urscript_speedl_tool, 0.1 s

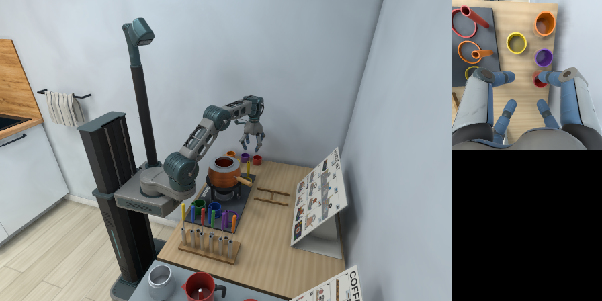R 152 666 1237, 0 100 10, 89 -5 45, 69, tips 0 -44 157, 44 0 157, 0 44 157, -44 0 157. Base. Camera 1671, 0 49 87, 100 0 0

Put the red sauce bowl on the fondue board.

speedl(in_tool([0.044, 0.127, 0.160, 0.02, 0.06, 0.01]), a=5)
rq_move(146)
set_thumb([0.000, 0.000, 0.000])
set_index([0.000, 0.000, 0.000])
set_middle([0.000, 0.000, 0.000])
set_ring([0.000, 0.000, 0.000])
set_base([0.000, 0.000, 0.00])
